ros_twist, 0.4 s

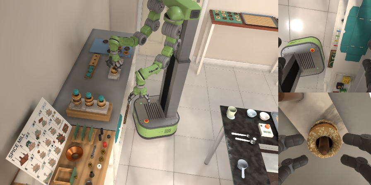R 470 64 85, 0 1 -100, -65 76 0, 53, tips 19 -36 134, 18 33 133, -18 32 133, -18 -34 134. L 350 458 70, 0 0 -100, 97 -23 0, 126, tips 18 74 147, 18 -74 147, -18 -74 147, -18 74 147. Base. Camera 702 1594 1311, -21 -69 -70, -97 23 7

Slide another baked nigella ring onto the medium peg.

right_twist: {linear: {x: 0.001, y: -0.157, z: 0.100}, angular: {x: -0.01, y: 0.01, z: -0.13}}
right_gripper: {position: 0.063}
right_thumb: {thumb_x: 0.000, thumb_y: -0.002, thumb_z: 0.005}
right_index: {index_x: 0.000, index_y: 0.005, index_z: 0.007}
right_middle: {middle_x: 0.000, middle_y: 0.005, middle_z: 0.008}
right_ring: {ring_x: 0.000, ring_y: -0.004, ring_z: 0.005}
left_twist: {linear: {x: 0.000, y: 0.000, z: 0.000}, angular: {x: 0.00, y: 0.00, z: 0.00}}
left_gripper: {position: 0.126}
left_thumb: {thumb_x: 0.000, thumb_y: 0.000, thumb_z: 0.000}
left_index: {index_x: 0.000, index_y: 0.000, index_z: 0.000}
left_middle: {middle_x: 0.000, middle_y: 0.000, middle_z: 0.000}
left_ring: {ring_x: 0.000, ring_y: 0.000, ring_z: 0.000}
cmd_vel: {linear: {x: 0.000, y: 0.000}, angular: {z: 0.000}}
